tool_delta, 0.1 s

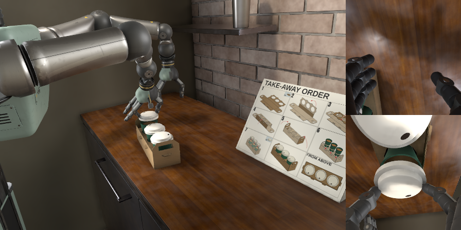R -147 412 1136, -13 90 41, -95 0 -31, 66, tips 0 -46 145, 23 96 135, 0 38 147, -23 92 138. L -43 400 1304, 0 100 0, 97 0 25, 89, tips 0 54 145, 23 -54 147, 0 -53 147, -23 -52 147. Base. Camera 1452, -3 36 93, 100 8 0

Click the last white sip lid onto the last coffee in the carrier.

R505502511500500500485t500504500i500500500m500495500r500500500 L500500500500500500501t500500500i500500500m500500500r500500500 B500500500
